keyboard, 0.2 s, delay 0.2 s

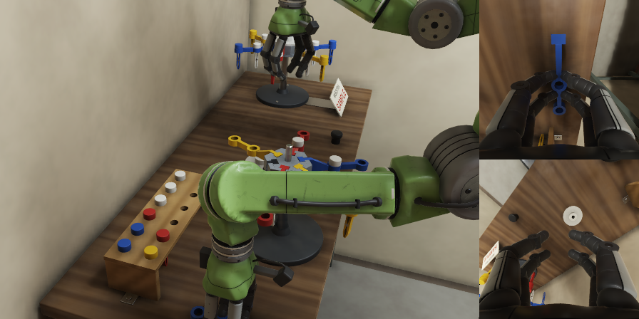R 121 413 1064, 0 100 0, -86 0 -51, 29, tips 18 -23 146, 18 23 146, -18 23 146, -18 -23 147. L 4 624 525, 0 100 0, -33 0 -94, 2, tips 18 8 147, 18 -10 147, -18 -8 146, -18 10 146. Base. Camera 647, 2 52 85, 100 -3 0

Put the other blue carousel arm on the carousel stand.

L> r45 x2
